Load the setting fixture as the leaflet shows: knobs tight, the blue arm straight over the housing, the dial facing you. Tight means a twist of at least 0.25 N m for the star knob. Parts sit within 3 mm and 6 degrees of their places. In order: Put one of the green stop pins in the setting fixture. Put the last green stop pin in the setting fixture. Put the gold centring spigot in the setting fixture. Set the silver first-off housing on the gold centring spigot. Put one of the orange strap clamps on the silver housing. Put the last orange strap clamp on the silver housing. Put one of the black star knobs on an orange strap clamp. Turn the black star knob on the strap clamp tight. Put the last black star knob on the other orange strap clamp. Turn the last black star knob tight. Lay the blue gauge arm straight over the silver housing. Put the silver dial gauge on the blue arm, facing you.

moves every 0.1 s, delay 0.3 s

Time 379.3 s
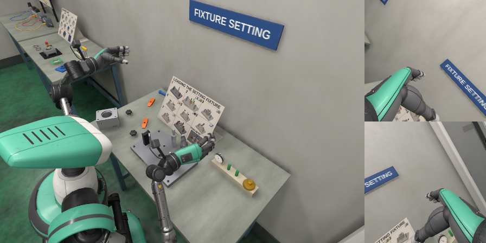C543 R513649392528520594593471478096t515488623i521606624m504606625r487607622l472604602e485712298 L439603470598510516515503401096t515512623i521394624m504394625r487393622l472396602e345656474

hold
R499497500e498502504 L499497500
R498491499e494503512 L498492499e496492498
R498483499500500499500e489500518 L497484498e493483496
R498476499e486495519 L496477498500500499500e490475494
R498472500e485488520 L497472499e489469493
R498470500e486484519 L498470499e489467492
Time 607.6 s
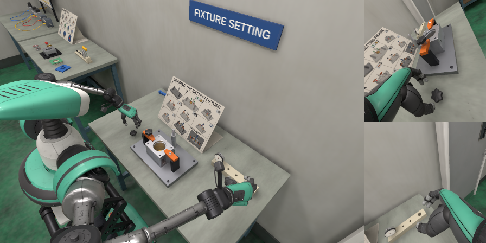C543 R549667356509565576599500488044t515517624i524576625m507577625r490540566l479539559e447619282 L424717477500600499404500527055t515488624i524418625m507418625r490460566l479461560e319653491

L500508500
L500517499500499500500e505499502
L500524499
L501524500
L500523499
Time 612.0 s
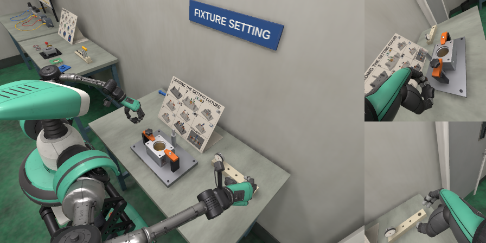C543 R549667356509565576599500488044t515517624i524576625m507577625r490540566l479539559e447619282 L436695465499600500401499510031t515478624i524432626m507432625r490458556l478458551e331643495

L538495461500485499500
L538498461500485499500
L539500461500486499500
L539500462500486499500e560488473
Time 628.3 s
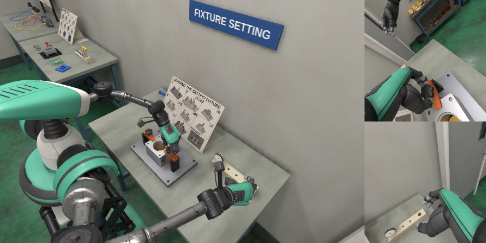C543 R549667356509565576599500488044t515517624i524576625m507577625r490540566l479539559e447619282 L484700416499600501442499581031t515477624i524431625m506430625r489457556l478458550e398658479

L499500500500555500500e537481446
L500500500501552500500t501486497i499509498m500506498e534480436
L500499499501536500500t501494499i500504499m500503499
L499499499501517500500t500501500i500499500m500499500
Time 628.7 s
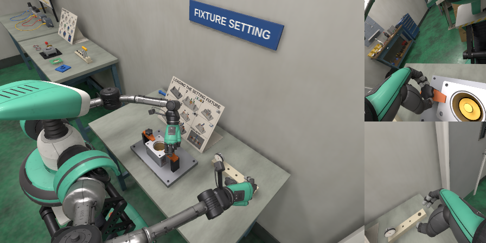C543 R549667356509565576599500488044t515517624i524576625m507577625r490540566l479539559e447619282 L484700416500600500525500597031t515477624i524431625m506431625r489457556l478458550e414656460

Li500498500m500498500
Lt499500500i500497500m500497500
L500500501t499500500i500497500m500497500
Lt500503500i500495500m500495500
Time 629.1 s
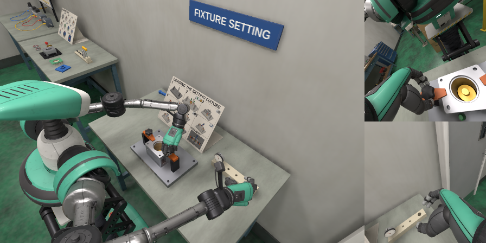C543 R549667356509565576599500488044t515517624i524576625m507577625r490540566l479539559e447619282 L484700416499600500554500584034t516480624i524431625m506431625r489457556l478458550e419653447

Lt500506499i500493500m500493500r500501502l500501501
Lt500505500r500502506l501502505
Lt500502500r500502504l501503505
L500500501500499500500r500502506l501501506
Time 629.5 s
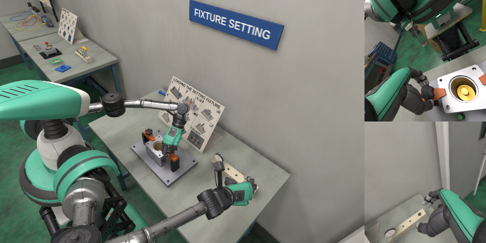C543 R549667356509565576599500488044t515517624i524576625m507577625r490540566l479539559e447619282 L484700416500600500554500584041t515482624i524426625m506426625r489457556l478458550e419653447

L500500500500484500500r500501505
L500500500500465500500e478502550
L499499502500450499500l500500502
L499499502499445499500r500500501e462496560
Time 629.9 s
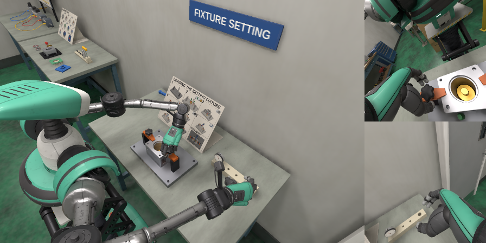C543 R549667356509565576599500488044t515517624i524576625m507577625r490540566l479539559e447620282 L484700416500600501553500585049t515485624i524422625m506421625r490460563l479461557e419653447

L499498501498443499500
L499499499499443499500e464479539
L499499498499446499500
L500498498499451499500e479456512
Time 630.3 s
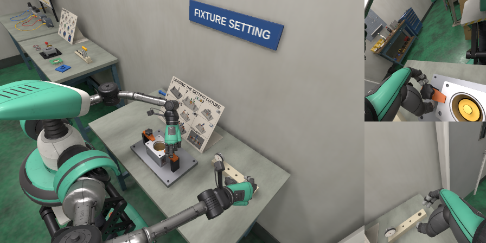C543 R549667356509565576599500488044t515517624i524576625m507577625r490540566l479539559e447620282 L484700417500600501489499599049t515485624i524422625m506421625r490460565l478461559e409653467

Re500500500 L500499499498455499500e487447498
L500499500499457499500
L499500499499459499500e499453480
L499500499500458500500e504476484
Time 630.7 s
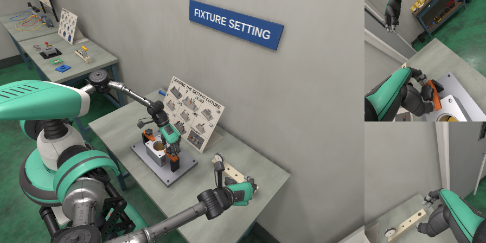C543 R549667356509565576599500488044t515517624i524576625m507577625r490540566l479539559e447620282 L484700416499600501421499562049t515485624i524422625m506421625r490460566l478461559e397636478

L499499499500453500500e511498488
L500499500500447500500
L501499500500444499500
L501500499500443499500e529508468
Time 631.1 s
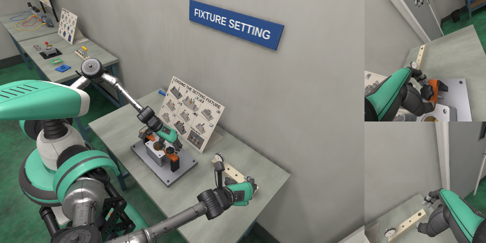C543 R549667356509565576599500488044t515517624i524576625m507577625r490540566l479539559e447620282 L483701416499600500400499507049t515485624i524422625m506421625r490460566l478461559e398624472

L501499499500443500500e533533474
L500500499500448501500t500496500i499504500m500503500e531549479
L499500500501466501500t500495500i499505500m500504500e520538486
L498502501t500495500i500505500m500504500
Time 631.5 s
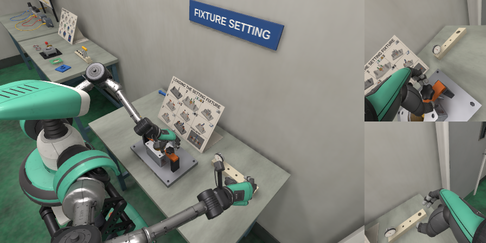C543 R549667356509565576599500488044t515517624i524576625m507577625r490540566l479539559e447619282 L484700416501600500418500443049t515485624i524422625m506421625r490460566l478461559e405625464

L498500501500497501500t500496500i500505500m500504500e502509500
Lt500496500i500505500m500504500
Lt500496500i500505500m500504500
L500500500t500496500i500501500m500504500
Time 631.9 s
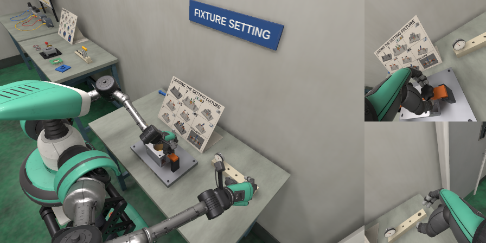C543 R549667356509565576599500488044t515517624i524576625m507577625r490540566l479539559e447620282 L484700416500600500446500416038t515480624i524428625m506426625r490460566l478461559e413639458

Lt499500500i500502500m500499500
Lt500494499i499505499m500502499l501500499
Lt501489497i499508498m500505498r500500497l501500497
Lt501488497
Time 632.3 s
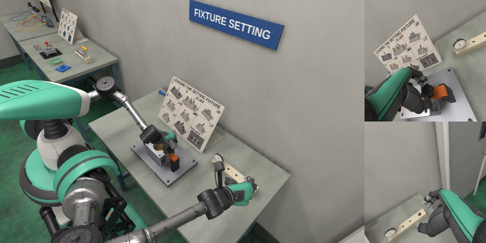C543 R549667356509565576599500488044t515517624i524576625m507577625r490540566l479539559e447620282 L484700416500600500446500416034t515478625i524429626m506428625r490460566l478461559e413640459

Li499508499m500506499r500500497l501500497
Li499508498r500500497l501499498
Ll501500498
Li499508498r500500497l500500498
hold
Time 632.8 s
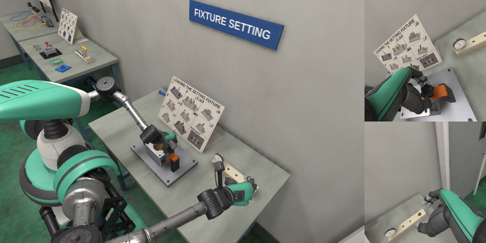C543 R549667356509565576599500488044t515517624i524576625m507577625r490540566l479539559e447620282 L484700416500600500446500416032t515476624i524430626m506429625r490460562l479461556e413640459

L499500499500514500500r500499497l500500498e495509512
L499500499500535500500e485522530
L499500500500551500500t502488497r500499498l500499498
L499500500500556500500t502486497i499509498m500507498r500499498
L499500500500557500500t502484497i499510498r500499499l500499499
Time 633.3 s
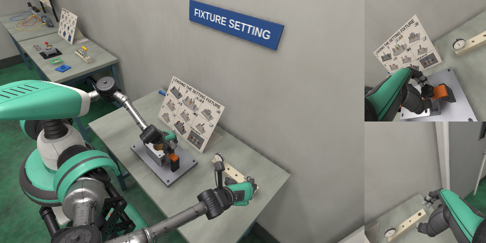C543 R549667356509565576599500488044t515517624i524576625m507577625r490540566l479539559e447620282 L484700416499600500441500419032t515476624i524430625m506429625r490460559l479460553e413641460

L500500499500558500500m500507498r500499499l500499499
L500500499499556500500r500498499e477511522
L500500500499553500500t501484496
L499500500499550499500
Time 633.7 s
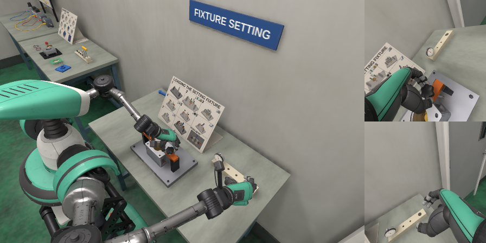C543 R549667356509565576599500488044t515517624i524576625m507577625r490540566l479539559e447620282 L484700417499600501401499488031t516476624i524430626m506430625r490458556l478459551e400648478

L500500500499549499500
L500500500500550500500
L500500500500553500500e520515481
L500500499500556500500
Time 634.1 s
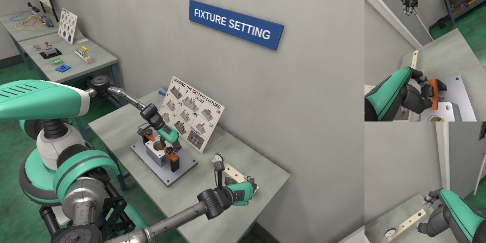C543 R549667356509565576599500488044t515517624i524576625m507577625r490540566l479539559e447619282 L484700416499600501413499550031t515476624i524430626m506430625r490457556l478459551e397652481

L499500499500557500500e533502463
L499501499500557500500e537490454
L499500499500555500500e537482446
L499500499501552500500t501486497i499508498m500506498
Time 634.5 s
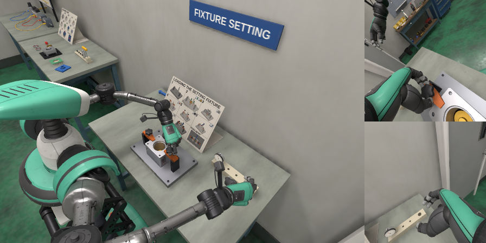C543 R549667356509565576599500488044t515517624i524576625m507577625r490540566l479539559e447619282 L484700416500600500477500597031t516476624i524431626m506430625r490457556l478459551e407659470

L499500499501537500500t500494499i499503499m500502499
Lt499500500i500499500m500499500
Lt499500500i500498500m500498500
Lt499500499i500497500m500497500
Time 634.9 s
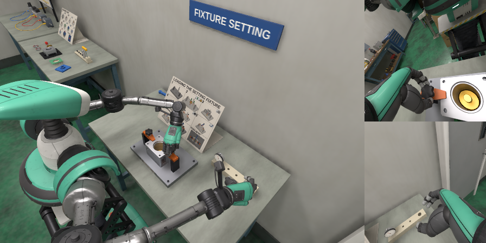C543 R549667356509565576599500488044t515517624i524576625m507577625r490540566l479539559e447619282 L484700416500600499541501591031t516477624i524431626m506430625r490457556l478459551e417654454

Lt499501499i500497500m500497500
Lt500503500i500495500m500495500
Lt500506500i500493500m500494500r500501502l500501501
Lr500502506l501502505
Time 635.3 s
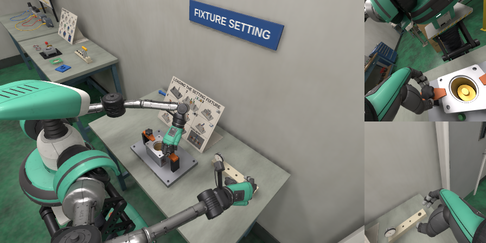C543 R549667356509565576599500488044t515517624i524576625m507577625r490540566l479539559e447620282 L484700416500600499554501584036t515480625i524429625m506429625r490457556l478459551e419654447

Lt500503500r500502504l500501504
L500500501500499500500r500502506l501501506
L500500501500484500500r500501505
L500501501500465500500l501501504e479505549
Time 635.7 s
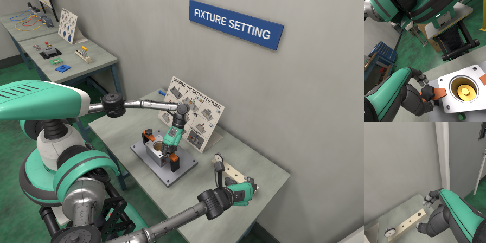C543 R549667356509565576599500488044t515517624i524576625m507577625r490540566l479539559e447620282 L484700416500600500554500584048t515485624i524422625m506422625r490458558l478460552e419654447

L499500502500451500500m500499501l500500502
L499499501499445499500r500500501
L499498500499443499500e461494551
L499499499499443499500
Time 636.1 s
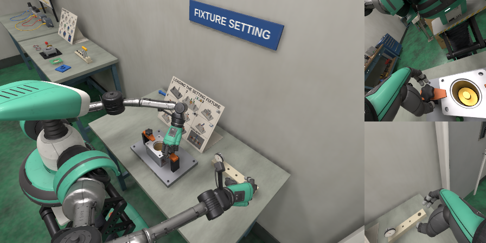C543 R549667356509565576599500488044t515517624i524576625m507577625r490540566l479539559e447620282 L484701416500600501535499594049t515486624i524421625m506422625r490460565l479461559e416655456

L500498499499446499500e470472529
L500499499498450499500
L500498499499453499500
L499499499499455499500
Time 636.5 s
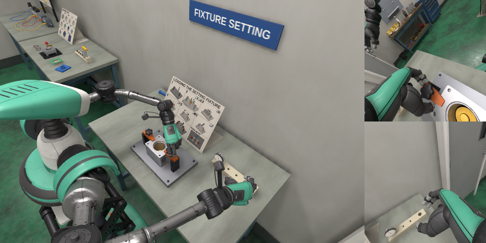C543 R549667356509565576599500488044t515517624i524576625m507577625r490540566l479539559e447620282 L484701417499600502460498592050t515486624i524421625m506421626r490460566l479461560e402652475

L499499499500456499500e500483496
L499500499500454500500e507497493
L500500499499448500500
L501499499500444499500
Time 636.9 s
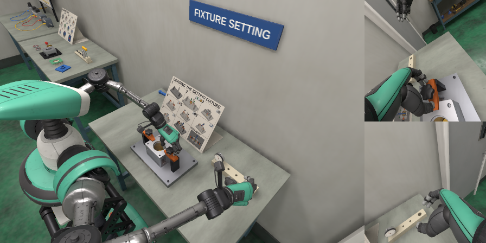C543 R549667356509565576599500488044t515517624i524576625m507577625r490540566l479539559e447620282 L484701417499600501412499548050t515486624i524421625m506421626r490460566l479461560e396638479

L501499499500443499500
L501499499501443500500e532506463
L500500500501442500500e533531464
L499501500501454501500t500495500i500505500m500506500e526538471
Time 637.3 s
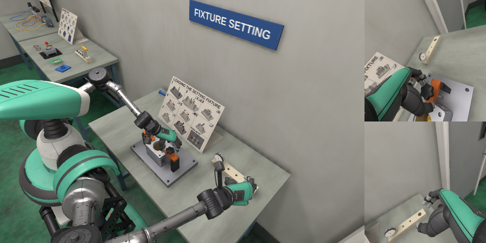C543 R549667356509565576599500488044t515517624i524576625m507577625r490540566l479539559e447619282 L484701416500600500404500472050t515486624i524421625m506421626r490460566l479461560e404636471

L498501500500475501500
L499500500500492501500t500495500i500505500m500506500
Lt500496500i500505500m500506500
L499500500t500496500i500505500m500506500
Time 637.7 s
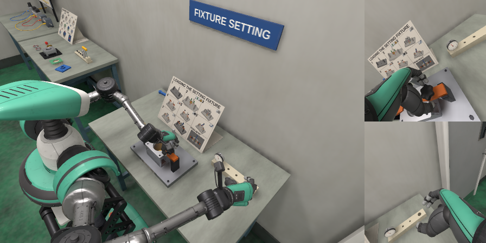C543 R549667356509565576599500488044t515517624i524576625m507577625r490540566l479539559e447619282 L484701416501600500440500420048t515485624i524422625m506422626r490460566l479461560e412645461

Lt500496500i500505500m500501499
Lt500496500i499500500m500500499
Lt500498500i499502500m500504499
Lt500492498i499505498m500508498r500500498l500500498
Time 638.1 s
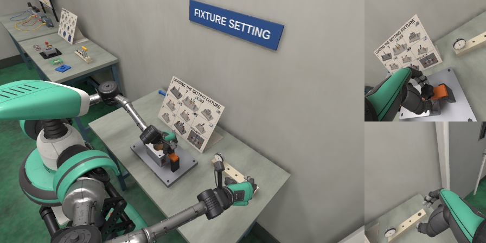C543 R549667356509565576599500488044t515517624i524576625m507577625r490540566l479539559e447619282 L484701417500600500446500416034t515479624i524429626m507429626r490460566l479461560e414646460

Lt501486497i499510498m499511497r500500497l501500497
Lt501484496i499510498
Lt501484496m499510497r500500497l501499497
Lm500510497r500500497
Ll500500498
Lr500500497l500500498
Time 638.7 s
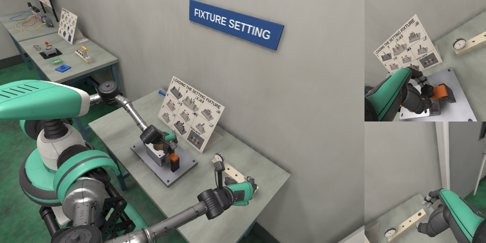C543 R549667356509565576599500488044t515517624i524576625m507577625r490540566l479539559e447619282 L484701417500600500446500416031t515477624i524431625m506430625r490460563l479461557e414646460

L499500500500503500500
L499500500500522500500r500499497l500499498
L499500500500542500500
L499500500500554500500
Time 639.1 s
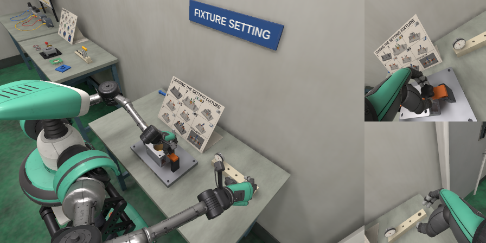C543 R549667356509565576599500488044t515517624i524576625m507577625r490540566l479539559e447619282 L484701416500600500446500416031t515476624i524430625m506430626r491460559l479460554e414646460

L499500500500557500500r499499499l500499499e470503537
L499500500500557500500
L499500499500557500500
L499500500499554500500r500498499e482509517
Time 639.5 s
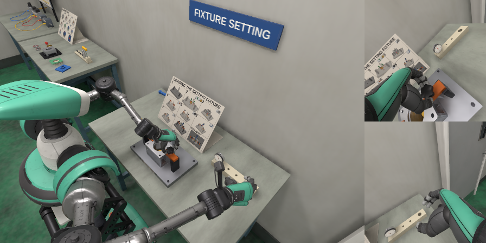C543 R549667356509565576599500488044t515517624i524576625m507577625r490540566l479539559e447620282 L484701417500600501409500458031t516476624i524430625m506430626r491459557l479459552e407646470

L499500500499552500500
L500499500499550500500
L500500500499549500500
L500500500500551501500e514521486
